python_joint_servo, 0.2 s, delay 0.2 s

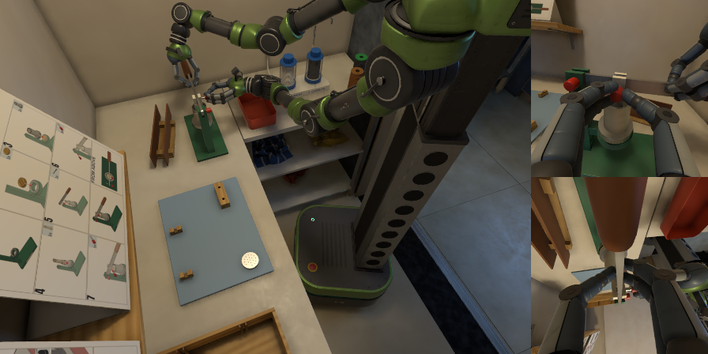R joints 15 47 53 43 -90 152, 691 -260 224, -34 41 -85, -86 -49 11, 2, tips 0 -11 144, 12 8 146, -12 8 146. L joints -58 32 44 -101 -50 -163, 611 -196 219, 86 52 -1, 52 -86 -1, 5, tips 0 11 145, 12 -10 146, -12 -13 146. Torso joints 692. Base. Camera 293 754 993, 7 -60 -80, -100 -9 -2
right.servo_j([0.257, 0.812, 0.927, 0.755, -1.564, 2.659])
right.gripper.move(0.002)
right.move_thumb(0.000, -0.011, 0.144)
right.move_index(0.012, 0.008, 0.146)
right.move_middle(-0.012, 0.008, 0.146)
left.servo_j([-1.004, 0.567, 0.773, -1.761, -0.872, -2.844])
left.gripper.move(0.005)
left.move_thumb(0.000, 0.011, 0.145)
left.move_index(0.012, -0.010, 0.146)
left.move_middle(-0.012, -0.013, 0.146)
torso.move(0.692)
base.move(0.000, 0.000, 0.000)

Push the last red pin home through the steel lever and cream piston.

right.servo_j([0.257, 0.813, 0.929, 0.756, -1.567, 2.660])
right.gripper.move(0.000)
right.move_thumb(0.000, 0.011, 0.133)
right.move_index(0.012, -0.013, 0.135)
right.move_middle(-0.012, -0.015, 0.134)
left.servo_j([-0.986, 0.574, 0.761, -1.772, -0.855, -2.834])
left.gripper.move(0.000)
left.move_thumb(0.000, -0.006, 0.137)
left.move_index(0.012, 0.001, 0.141)
left.move_middle(-0.012, 0.004, 0.139)
